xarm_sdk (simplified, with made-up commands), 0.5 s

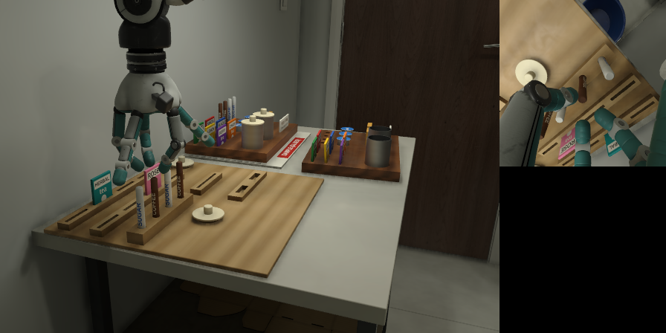R 699 250 925, 0 0 -100, 99 -15 0, 28, tips 0 -22 147, 113 -36 129, 13 18 147, -13 18 146, -112 -37 130. Base. Camera 292 881 1174, 33 -88 -33, -93 -36 1
arm.set_servo_cartesian([699.3, 249.8, 925.1, -179.8, 0.0, 81.4])
arm.set_gripper_position(149)
arm.move_thumb(0.0, -21.7, 146.8)
arm.move_index(112.8, -36.4, 129.1)
arm.move_middle(12.7, 17.6, 146.5)
arm.move_ring(-13.1, 18.1, 146.4)
arm.move_little(-112.1, -36.8, 129.8)
base.move(0.0, 0.0, 0.0)

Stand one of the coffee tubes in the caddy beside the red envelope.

arm.set_servo_cartesian([700.3, 249.3, 892.4, -179.8, 0.0, 81.4])
arm.set_gripper_position(67)
arm.move_thumb(0.0, -12.6, 146.8)
arm.move_index(112.7, -36.3, 129.3)
arm.move_middle(7.6, 10.9, 146.7)
arm.move_ring(-8.2, 11.4, 146.6)
arm.move_little(-112.7, -36.9, 129.5)
base.move(0.0, 0.1, 0.0)
